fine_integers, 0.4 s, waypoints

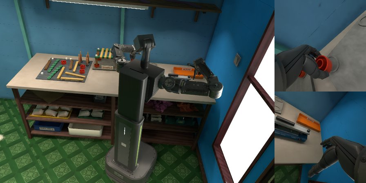R 452 -301 275, 0 0 -100, 100 0 0, 81, tips 13 -10 103, 18 89 104, 3 90 105, -11 90 102, -24 88 86. L 663 447 85, -1 0 -100, -87 -50 1, 49, tips 13 -8 105, 18 -69 105, 3 -70 106, -11 -64 102, -23 -66 91. Base. Camera -1134 -584 1184, 71 37 -59, 52 -85 8
45161,-30102,27537,-22227,-22190,30,8060,1254,-1035,10329,1775,8899,10427,331,8962,10528,-1054,8990,10218,-2367,8784,8576,66334,44741,8541,27116,-15748,-81,4931,1267,-761,10452,1754,-6906,10544,306,-6999,10556,-1063,-6377,10238,-2333,-6603,9143,0,0,0

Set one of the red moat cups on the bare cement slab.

45110,-30048,27563,-22225,-22193,15,8060,1252,-1034,10329,1776,8898,10428,330,8961,10529,-1056,8989,10218,-2367,8783,8577,67885,44539,5214,27205,-15791,-11,3486,1233,-1962,10356,1775,-6268,10446,347,-6567,10435,-1046,-6222,10221,-2322,-6673,9145,-14,11,1
